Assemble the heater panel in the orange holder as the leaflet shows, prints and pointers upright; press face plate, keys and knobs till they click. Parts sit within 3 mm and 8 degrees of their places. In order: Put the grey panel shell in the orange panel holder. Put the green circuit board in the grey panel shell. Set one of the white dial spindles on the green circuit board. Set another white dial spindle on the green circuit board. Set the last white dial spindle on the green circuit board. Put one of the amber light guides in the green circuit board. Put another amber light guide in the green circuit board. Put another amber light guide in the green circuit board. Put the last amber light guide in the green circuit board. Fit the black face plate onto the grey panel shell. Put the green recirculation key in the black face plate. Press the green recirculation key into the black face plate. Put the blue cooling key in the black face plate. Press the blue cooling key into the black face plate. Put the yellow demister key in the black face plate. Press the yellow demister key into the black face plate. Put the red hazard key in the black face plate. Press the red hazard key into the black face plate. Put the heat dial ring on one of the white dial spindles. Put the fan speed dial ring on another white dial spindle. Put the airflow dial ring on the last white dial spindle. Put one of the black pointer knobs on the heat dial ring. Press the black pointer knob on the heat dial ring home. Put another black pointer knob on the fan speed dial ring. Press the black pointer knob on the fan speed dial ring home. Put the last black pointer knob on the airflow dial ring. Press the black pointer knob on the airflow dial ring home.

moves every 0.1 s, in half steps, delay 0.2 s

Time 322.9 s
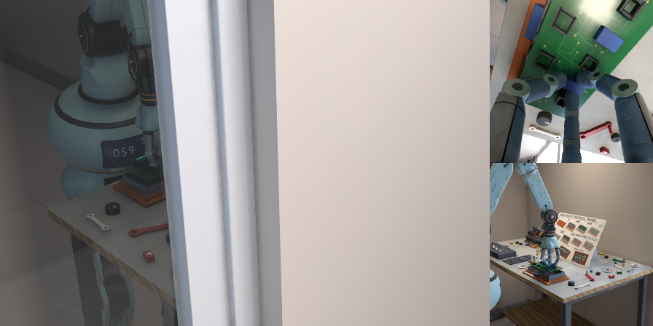C526 R441705686501600500566499425014t500485646i513508646m487508646e423566725

R500502500502498498500
R500504498504496494500
R498510498506496494500
R498518500
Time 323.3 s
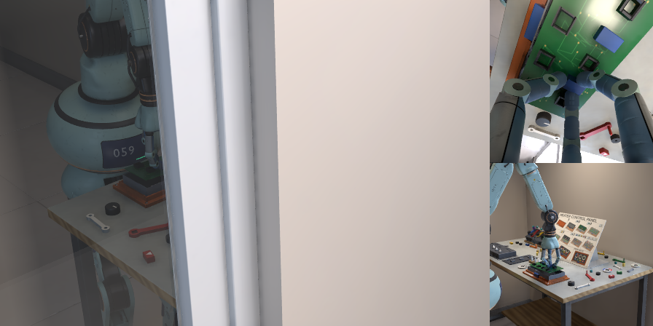C526 R441705686502600501567499425015t500485647i513508646m487508646e423566725

R500524500
R500528502
R500526500
R500522500i494499497m504500499
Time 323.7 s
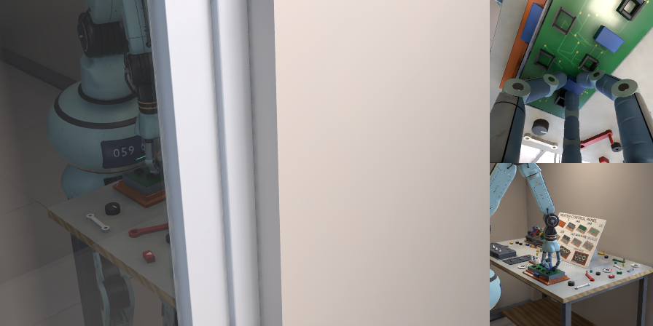C526 R441710686503600503568500426014t500485647i513508646m487508645e423569721

R502516498
hold
R500502500
Rt500502499
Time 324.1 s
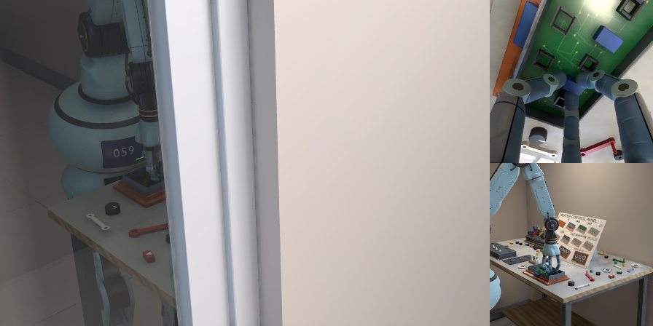C526 R441714686503600503567500426014t500485647i513508646m487508645e425571717

hold
Rt500501500i497499499m502500499
Rt500500501i499500500m500500501
Rt500498500i502501500m498501500
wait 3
R500494500t500499500
R500480500
R506456504t500499500m498501501
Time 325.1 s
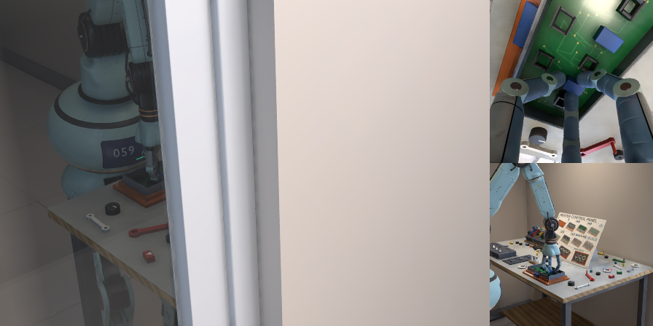C526 R441714686503600503567500426016t500483646i514508645m486508645e425571717

R518432509t500498500m500500501
R543434522i501501501m500500501
R579458537498500502500m500500501
R602480546i501501501
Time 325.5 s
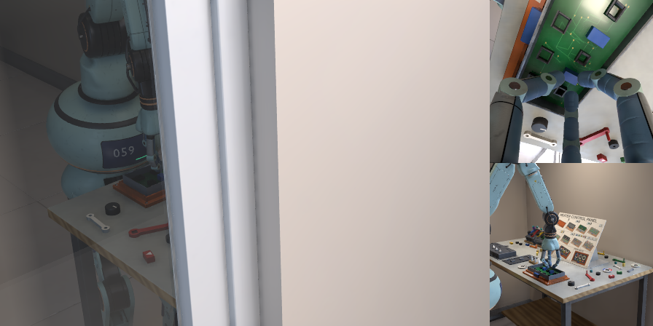C526 R443705687504600503567500426019t500482646i515509645m484509646e422566725

R610494550500502502500
R610502552i501500500m499500500
R606506550500502500500
R596512545
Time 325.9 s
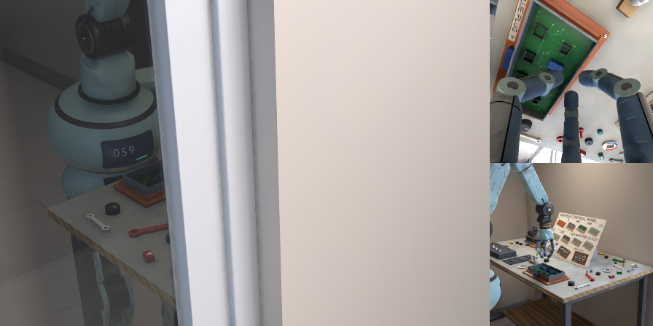C526 R463698697501600501567500426021t500481646i516510646m484509647e427564732

R581518537500500500500
R555520526
R531520515
R514514506
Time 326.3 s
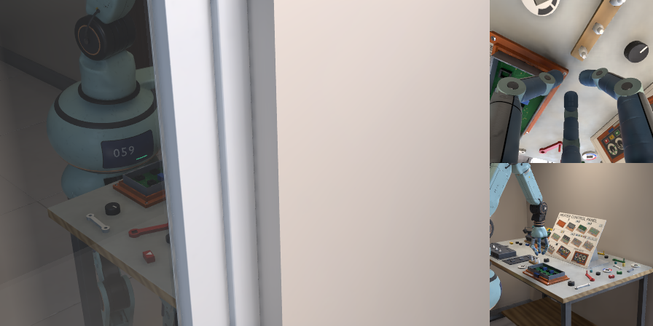C526 R483701706500600500566500425022t500481646i516509646m483509647e438568733

R504506500
hold
hold
hold
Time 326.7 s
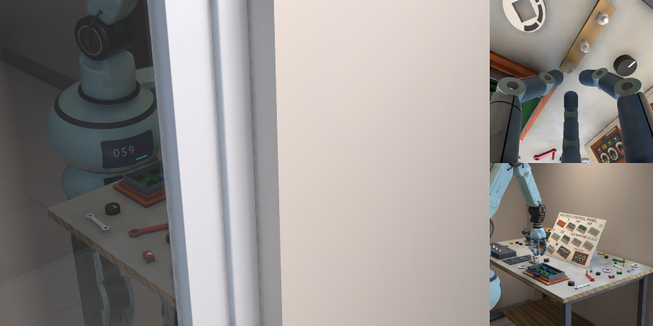C526 R487704709500600500567500425022t500481646i516509646m483509647e442570732

R500514500
R500530500
R500544500
R500548498
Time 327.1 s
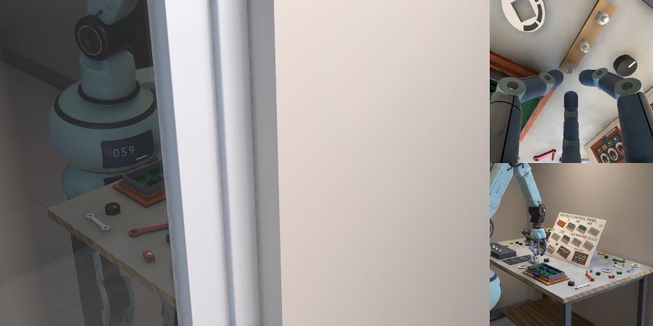C526 R487705709500600501567500425022t500481646i516509646m483509647e442571732

R500540500
R500526500
R500512500
hold
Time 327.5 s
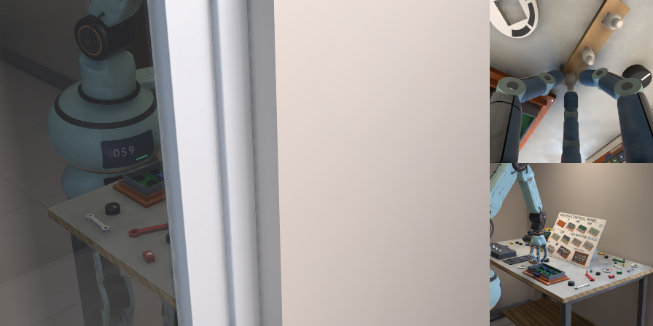C526 R487714708500600501567500425022t500481646i516509646m483509647e448576728

R500500500
Rt500505500i496498500m505498500
hold
Rt500505500i496498500m505498500
Rt500505500i496498500m505497500
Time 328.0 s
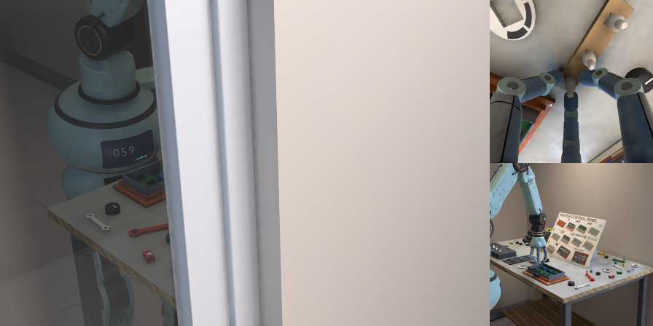C526 R487716708500600501567500425020t500482647i516509646m484509647e449577727

Rt500505500i496498500m505497500
Rt500500499i496497500m501499499
Rt500503498i497498498m504497497
Rt500506496i493496495m509495494
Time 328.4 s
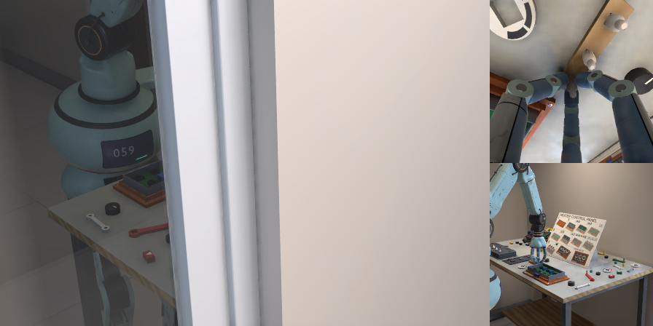C526 R487716708500600501567500425010t500487647i512507647m489506648e449577727

Rt500506498i495497497m507496497
Rt500505498
hold
Ri495497497
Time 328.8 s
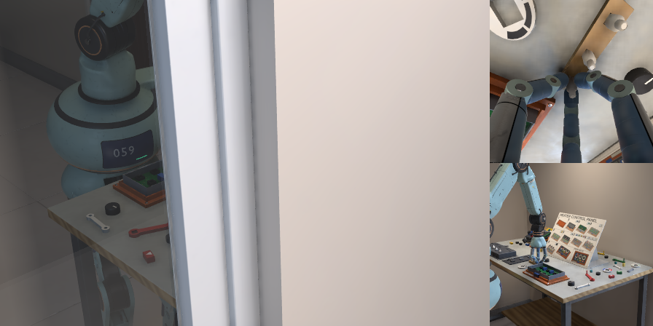C526 R487716708500600501567500425008t500488646i511506646m490506647e449577727

hold
R500492500
R500476500
R498454500
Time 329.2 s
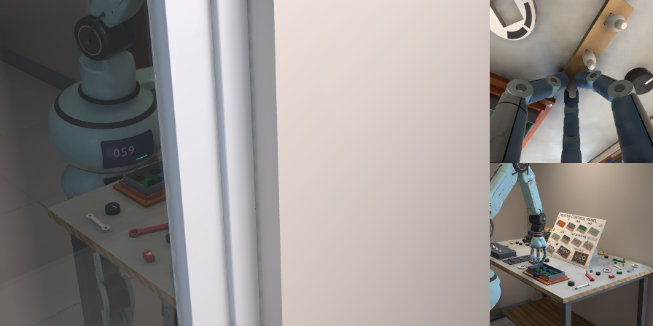C526 R487716708500600501567500425008t500488646i511506646m490506647e449577727

R494434500
R472426495
R437432484t500505498i494496497m507496496
R407456475t500506497i493496496m508495495
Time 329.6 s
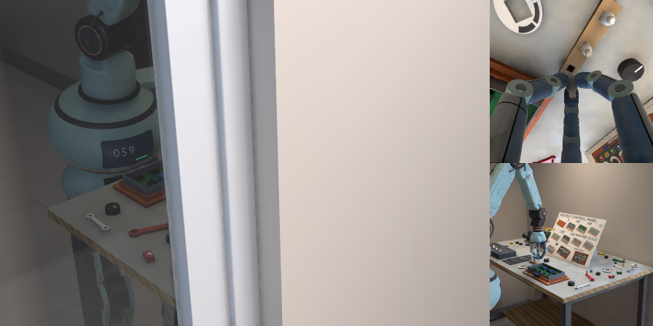C526 R487706708501600500567500425008t500488646i511506646m490506647e443571731

R391488472i492496496
R405520477t500507497
R435546482
R464552491
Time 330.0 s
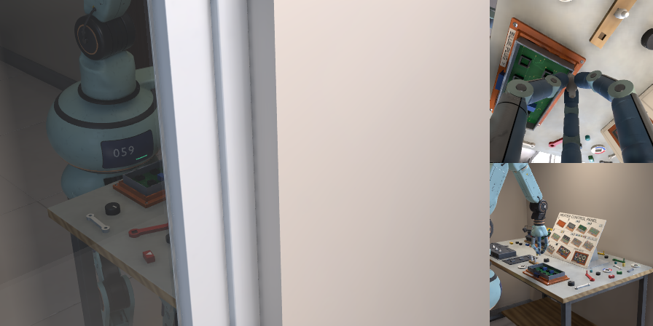C526 R468697703501600501567500425008t500488646i511506646m490506647e428563736

R486540496
R496522500
R500510500
hold
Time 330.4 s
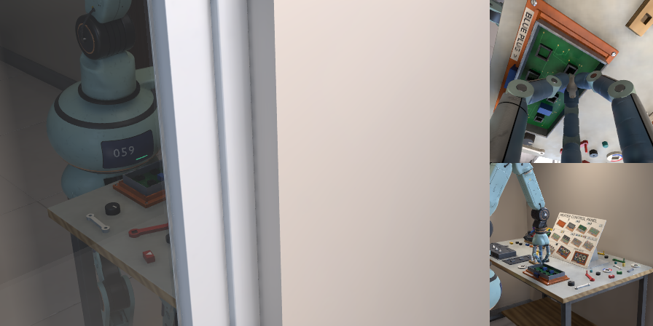C526 R459706701501600501567500425008t500488646i511506646m490506647e430566730

hold
hold
R500502502498498496500
R498508502498496494500
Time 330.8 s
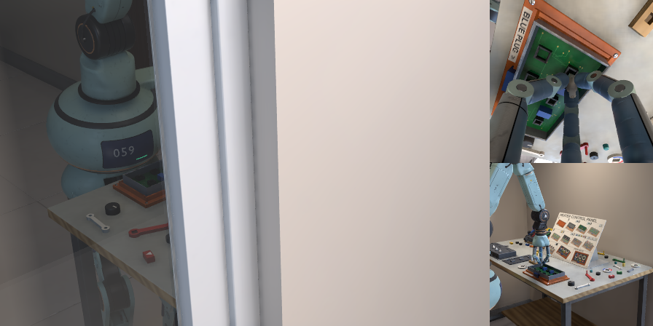C526 R459707701500600501567500425008t500488646i511506646m490506647e430567729

R498512500498498494500
R498516500500498496500
R500516500
R500514500
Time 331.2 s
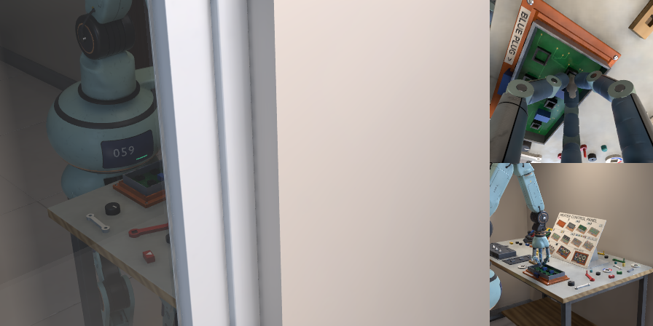C526 R459709701504600500568497427008t500488646i511506646m490506647e430567728

R500508500t500506497i493495496
hold
hold
Rt500503499i496497498m504497498
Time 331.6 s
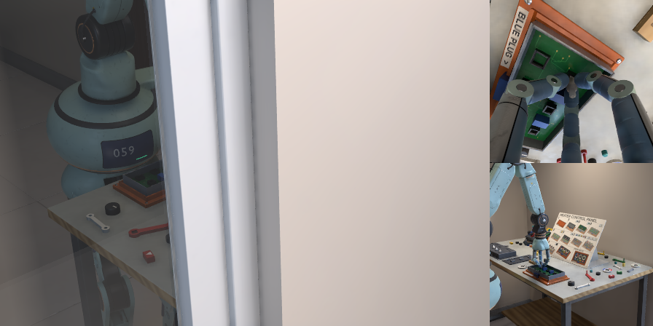C526 R459711701505600500568497427008t500488646i511506646m490506647e432569726

Rt500501500i499500500m501500500
Rt500498500i502501500m498501500
Rt500496500i504502500m496502500
Rt500494500i505503500m494503500
Rt500495500m495503500
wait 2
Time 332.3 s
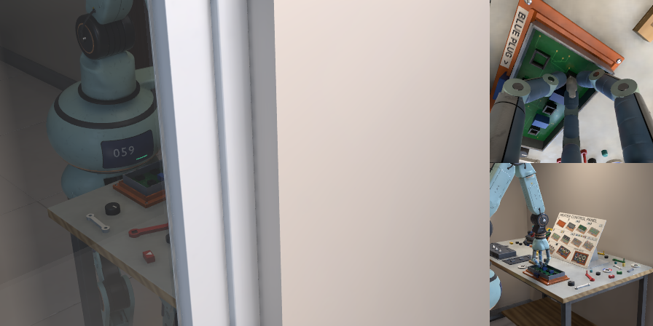C526 R459711701505600500568497427016t500484647i514508646m486508647e432569726

R500492500
R500478500
R504458502
R512440504
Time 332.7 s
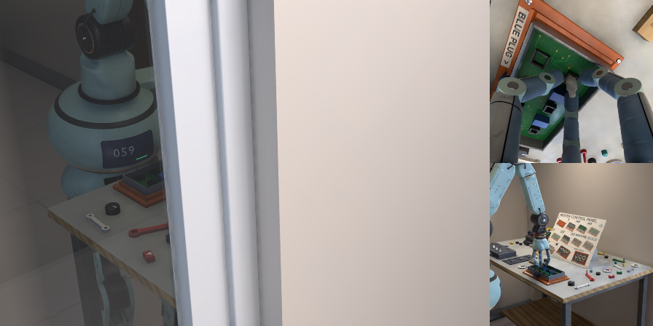C526 R459711701505600500568497427023t500481647i517510647m483510647e431568726

R539446515500502502500
R579468531
R607490538502502504500
R615502540502502504500
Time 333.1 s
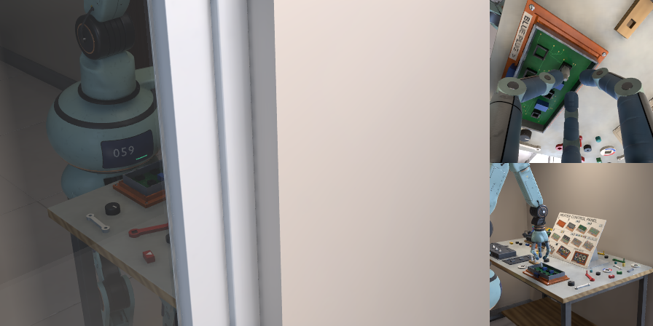C526 R463700703504600500568497427023t500481647i517510647m483510647e427563735

R605510540502502502500
R583516533500502502500
R557520522
R534522511
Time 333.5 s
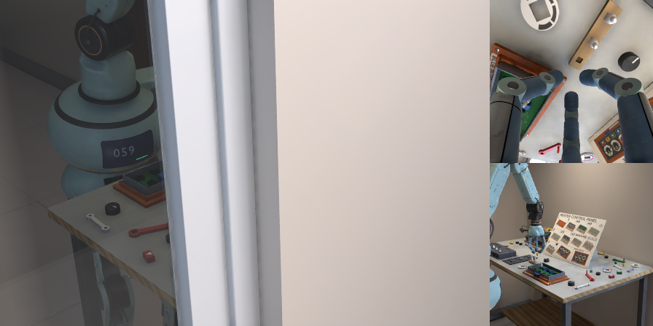C526 R486699711501600500567499426023t500481647i517510647m483510647e438567735

R514518504502500498500
hold
hold
R500500500
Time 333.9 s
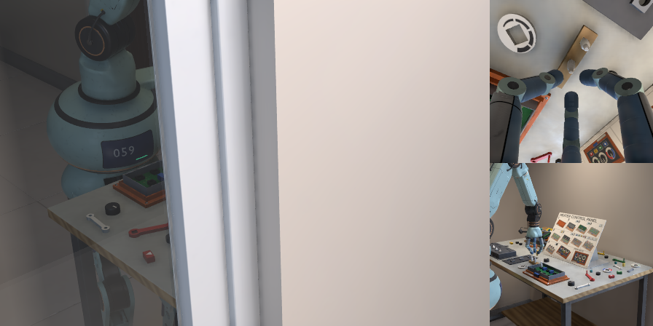C526 R494704715500600500566500425023t500481647i517510647m483510647e445571734

hold
R500508500
R500520500
R500534500
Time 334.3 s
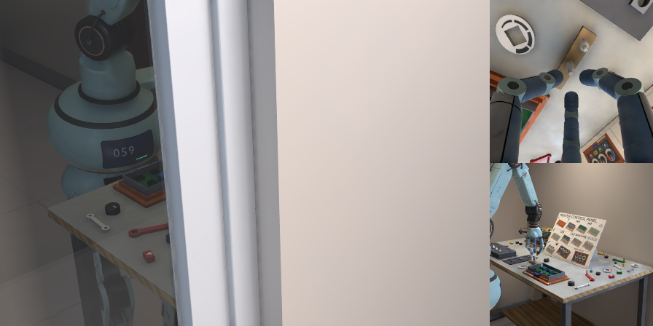C526 R494704715500600500566500425023t500481647i517510647m483510647e445571734

R500546500
R500546500
R500534500
R500518500500500500500
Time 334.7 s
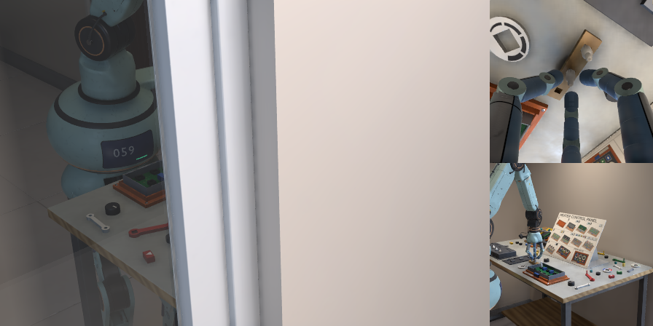C526 R494712715500600500566500425023t500481647i517510647m483510647e450575732

hold
R500502500
Rt500505500i496497500m505497500
R500500500
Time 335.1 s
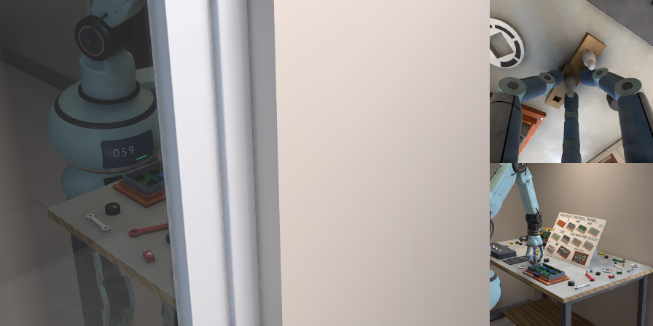C526 R494716715500600500566500425023t500481647i517510647m483510647e453578730

Rt500505500i495497500m505497500
Rt500505500i495497500m505497500
Rt500505500i495498500m505497500
Rt500501499i499500499m502499499
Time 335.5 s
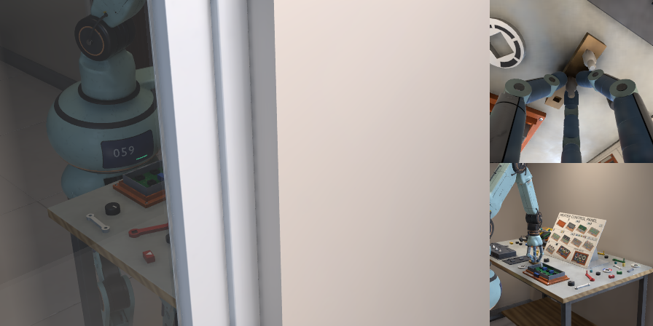C526 R494716715500600500566500425012t500486647i512507647m488507647e453578730

Rt500503498i495497497m506497497
Rt500507496i491495494m510494494
hold
Rm508495495
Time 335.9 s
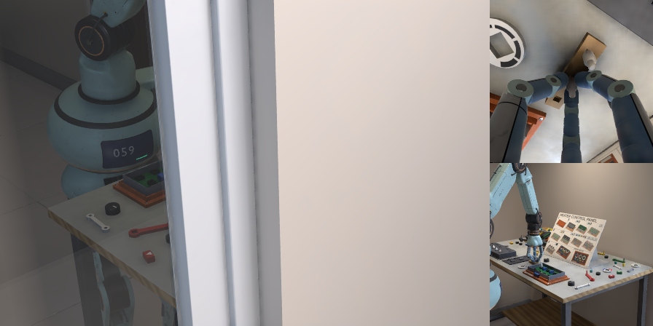C526 R494716715500600500566500425009t500487647i511506647m489506647e453578730

Ri492496496
hold
hold
R500482500
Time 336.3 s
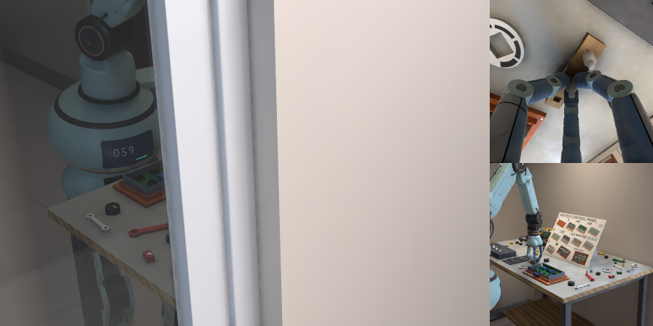C526 R494716715500600500566500425008t500488646i511506646m490506647e453578730

R500462500
R494440498
R482424491
R447432474
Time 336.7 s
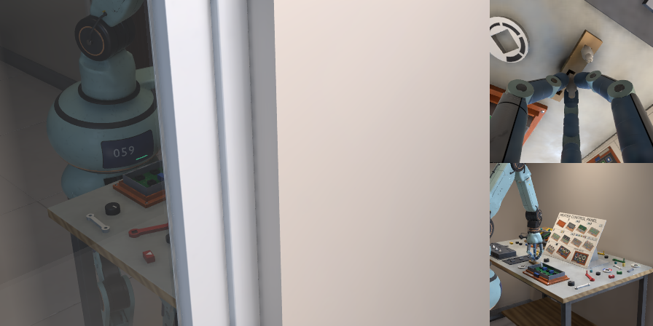C526 R494710715500600500566500425008t500488646i511506646m490506647e450575731

R411448457
R392468446
R386484442
R384492442
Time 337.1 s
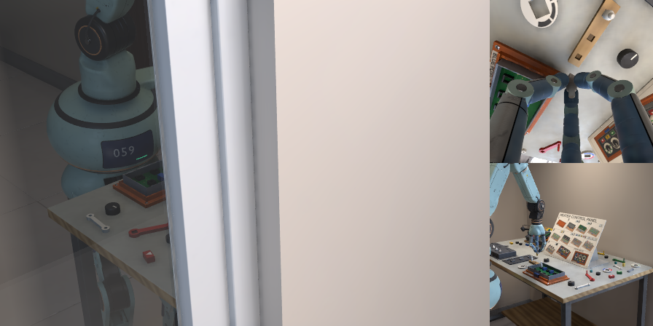C526 R481697708501600500566500425008t500488646i511506646m490506647e436566735

R386494442
R398506448
R417524459
R451544476
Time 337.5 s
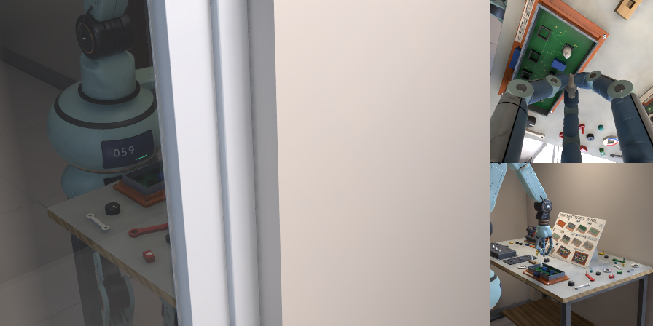C526 R456695695501600501566500425008t500488646i511506646m490506647e424562736

R482554491
R496548498
R500532500i493495496m509496495
R500516500
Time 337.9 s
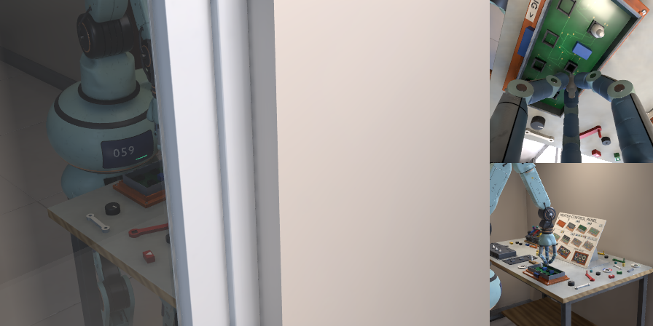C526 R448704691501600501566500425008t500488646i511506646m490506647e424565728

hold
hold
R500504500500500498500
R498510498502502496500
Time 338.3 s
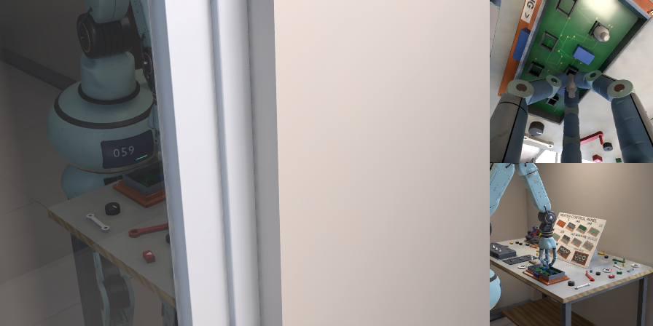C526 R448707691500600501566500425008t500488646i511505646m490506646e426567725

R498514498502502496500
R500516500
R500516502
R500512500
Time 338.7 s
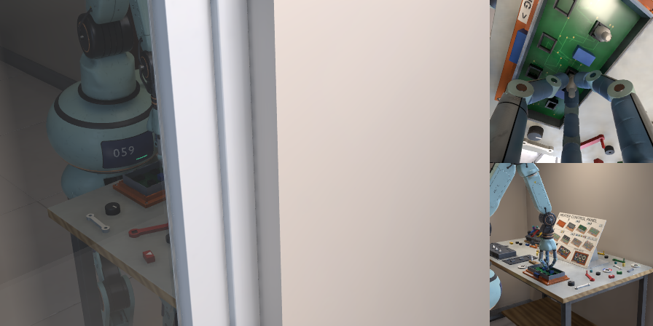C526 R447709690502600502566500425008t500488646i511505646m490506646e426568723

R500506500
hold
hold
Rt500503498i496498498m504497498
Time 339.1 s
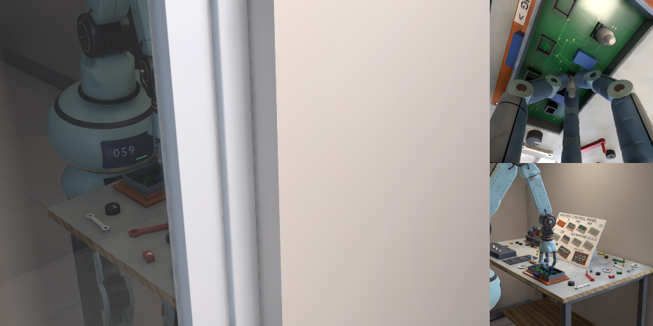C526 R447711691503600502566500425008t500488646i511505646m490506646e427570721

Rt500499500i499500500m501500500
Rt500498500i502501500m498501500
Rt500496500i504502500m496502500
Rt500495500i505503500m494503500
Rm495503500
Ri502502500
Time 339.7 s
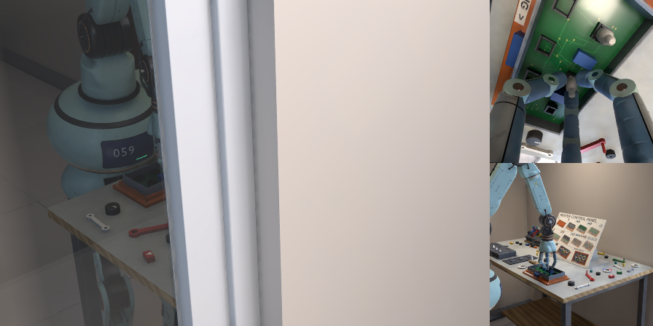C526 R447711691503600502566500425014t500484646i514507646m487507647e427570721

hold
R500490500
R500472500
R508454506
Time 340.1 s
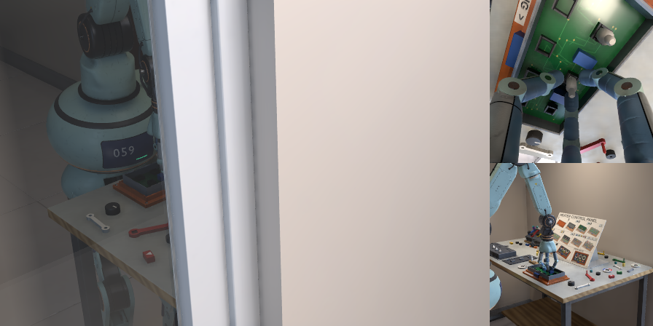C526 R447711691502600502566500425022t500481647i516509646m484510647e427570721

R525440515
R557450530
R592472547
R614490560500500502500
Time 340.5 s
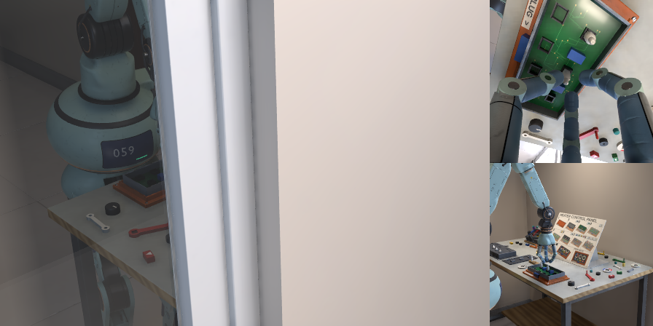C526 R451701693503600501566499425022t500481647i516509646m483510647e424565729

R622500566
R620504566
R620506566500498500500
R610510560
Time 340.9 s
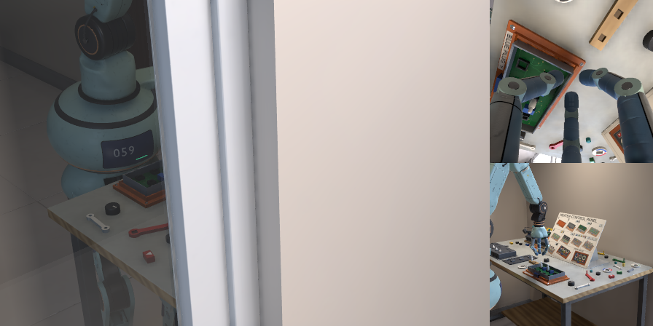C526 R476698706501600500566500425022t500481647i517509646m483510647e431565734

R598516553
R571520539
R541522521
R520518509
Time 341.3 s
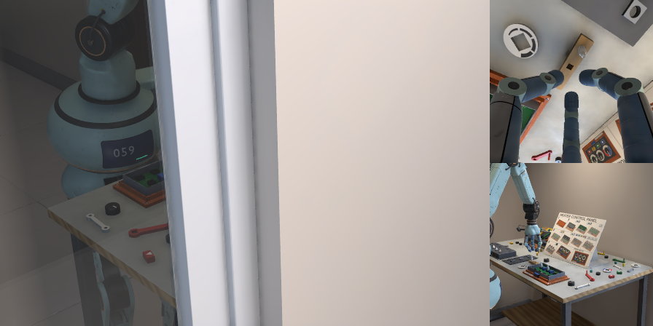C526 R498701719500600500567500425022t500481647i517509646m483510647e444570736

hold
R500502502
R498500502500500500500
R500500500
